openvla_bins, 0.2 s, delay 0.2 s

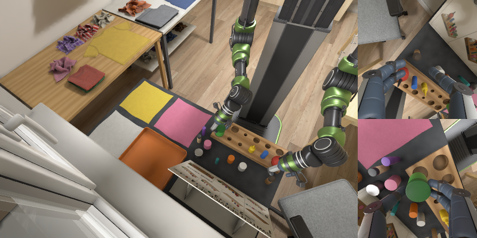R 214 48 1000, 6 53 85, 86 -45 22, 40, tips 0 -28 145, 12 29 146, -12 29 147. L 422 224 812, 6 52 85, -100 7 3, 47, tips 0 33 146, 12 -32 146, -12 -32 147. Base. Camera 1000, -7 -52 -85

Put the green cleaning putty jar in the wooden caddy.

128 130 131 129 126 127 51 128 128 128 128 128 128 128 128 128 128 128 128 128 128 128 95 128 128 128 128 128 128 128 128 128 128 128 128
